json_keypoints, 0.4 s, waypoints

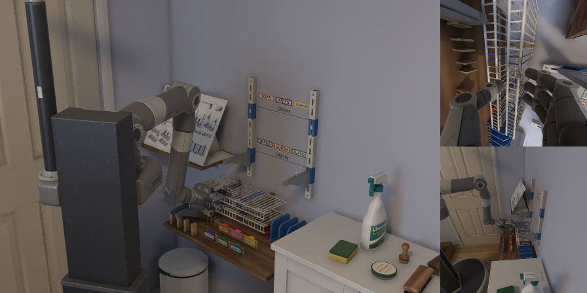R 673 -147 133, 79 -47 -39, 33 -20 92, 42, tips 0 -34 176, 30 31 178, 0 32 178, -30 32 178. Base. Camera -1366 -697 1131, 91 25 -34, 26 -97 0
{"arm": {"points": [578.2, -90.6, 179.3, 663.1, -140.7, 104.3, 683.7, -153.0, 161.2], "thumb": [0.0, -33.6, 176.1], "index": [30.3, 31.3, 178.0], "middle": [0.0, 31.5, 177.8], "ring": [-30.3, 31.7, 177.9]}, "base": [0.0, 0.0, 0.000]}

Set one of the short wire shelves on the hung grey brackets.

{"arm": {"points": [602.1, -102.7, 169.0, 686.5, -153.0, 93.6, 707.5, -165.0, 150.0], "thumb": [0.0, -33.6, 176.2], "middle": [0.0, 30.8, 177.7], "ring": [-30.3, 30.9, 177.8]}}
